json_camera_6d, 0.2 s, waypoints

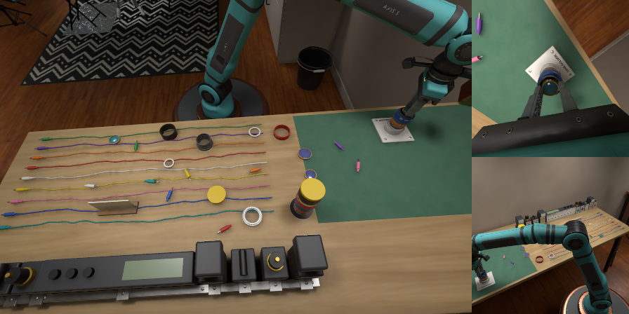R 560 -156 718, 4 52 85, 41 -79 46, 32. Base. Camera 1432, -5 -52 -85
{"arm": {"position": [0.560, -0.156, 0.718], "rotation": [-0.912, -0.328, 0.247, 0.408, -0.789, 0.459], "gripper": 0.032}, "base": [0.000, 0.000, 0.000]}

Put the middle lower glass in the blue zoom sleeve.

{"arm": {"position": [0.560, -0.153, 0.721], "rotation": [-0.908, -0.333, 0.255, 0.416, -0.787, 0.455], "gripper": 0.027}, "base": [0.000, 0.000, 0.000]}
